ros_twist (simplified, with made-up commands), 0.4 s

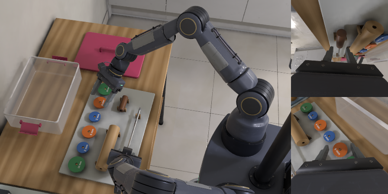R 643 -160 56, 34 59 -73, 87 -50 0, 72. L 454 49 64, 17 -63 -75, 98 7 17, 40. Base. Camera 202 624 1303, 17 -55 -81, -95 -30 0

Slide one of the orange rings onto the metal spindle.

right_twist: {linear: {x: 0.000, y: -0.002, z: -0.061}, angular: {x: 0.00, y: -0.01, z: 0.00}}
right_gripper: {position: 0.072}
left_twist: {linear: {x: 0.012, y: 0.000, z: -0.060}, angular: {x: 0.00, y: 0.00, z: 0.00}}
left_gripper: {position: 0.040}
cmd_vel: {linear: {x: 0.000, y: 0.000}, angular: {z: 0.000}}
